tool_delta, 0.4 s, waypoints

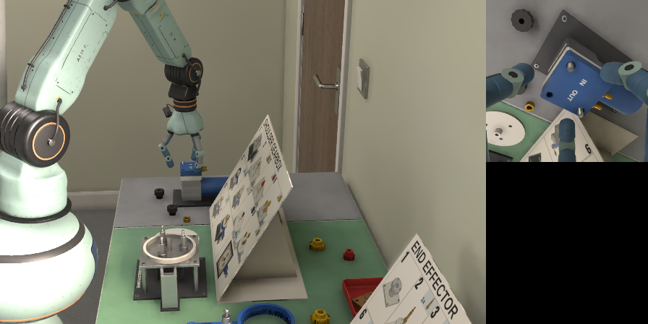R -146 767 1755, 0 100 0, 99 0 13, 70, tips 0 -42 147, 38 21 147, -38 22 147. Base. Camera 878, 0 40 92, 100 0 0

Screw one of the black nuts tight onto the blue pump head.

R502485470494503443474t500513500i489494500m512493500 B500500500
